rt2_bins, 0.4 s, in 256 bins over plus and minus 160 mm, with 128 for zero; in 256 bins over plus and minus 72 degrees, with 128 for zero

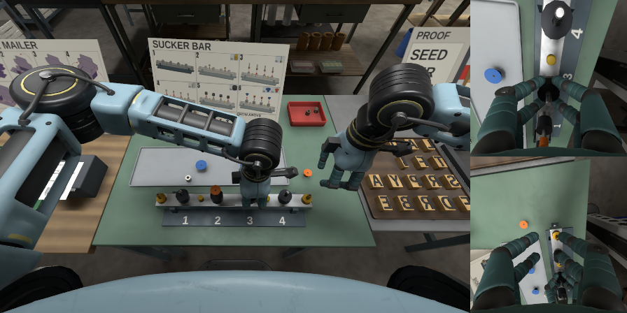R 329 -223 164, 0 -1 -100, -99 12 0, 28, tips 19 -22 131, 19 22 131, -19 22 131, -19 -22 131. L 310 -43 82, -1 1 -100, -100 -8 1, 9, tips 19 12 129, 19 -13 130, -19 -11 129, -19 11 129. Base. Head 0 57. Camera 124 -2 562, 54 0 -84, 0 -100 0

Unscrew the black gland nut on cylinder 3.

0 128 128 128 128 128 128 192 128 128 128 128 128 128 128 128 128 128 128 128 128 128 128 128 127 219 255 128 128 128 128 128 128 128 128 128 128 128 128 128 128 128 128 128
